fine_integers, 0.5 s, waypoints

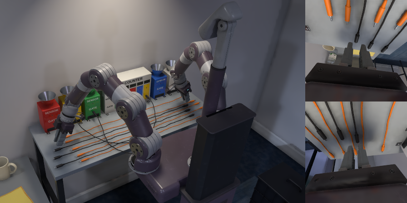R 441 -344 861, -3 -40 -91, 100 3 -4, 14. L 445 420 855, -1 40 -92, -100 0 1, 21. Base. Camera -717 739 1907, 67 -48 -57, -55 -83 7
44060,-34440,86051,19648,20472,-4574,1371,44530,42016,85538,-19940,20006,4267,2070,0,0,0

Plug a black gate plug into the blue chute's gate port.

44646,-34325,82199,20211,21109,-6385,1371,44635,42008,81512,-19940,20006,4271,2070,-20,-3,-2
